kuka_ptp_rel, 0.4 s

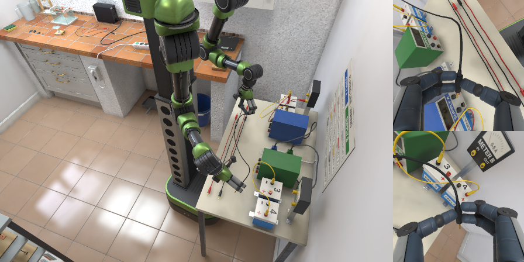R joints 43 -16 118 28 -110 -17, 408 -342 197, 75 13 -65, 61 -52 60, 5, tips 0 -11 127, 12 12 130, -12 11 130. L joints -23 -31 133 10 -111 -10, 270 83 184, 35 -43 -83, -76 39 -52, 5, tips 0 11 126, 12 -11 130, -12 -11 130. Torso joints 836. Base. Camera 531 -876 1180, -34 56 -76, 87 48 -4

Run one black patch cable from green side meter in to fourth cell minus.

R: PTP_REL {A1 1.10, A2 1.33, A3 -4.71, A4 14.25, A5 6.78, A6 5.33}
R: GRIP(0.0)
L: PTP_REL {A1 -9.74, A2 10.31, A3 -4.50, A4 1.19, A5 -0.31, A6 -0.52}
L: GRIP(0.0)
